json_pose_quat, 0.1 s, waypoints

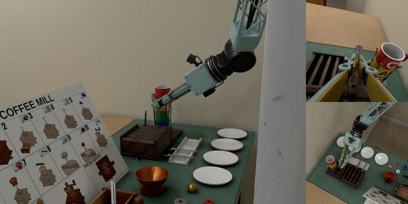R 967 368 144, 30 77 -57, 94 -32 6, 6. Base. Camera -204 278 454, 96 9 -25, 9 -100 -1
{"arm": {"position": [0.967, 0.368, 0.144], "rotation": [0.248, -0.711, -0.527, -0.395], "gripper": 0.006}, "base": [0.000, 0.000, 0.000]}

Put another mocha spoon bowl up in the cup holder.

{"arm": {"position": [0.973, 0.373, 0.127], "rotation": [0.302, -0.691, -0.522, -0.398], "gripper": 0.000}}
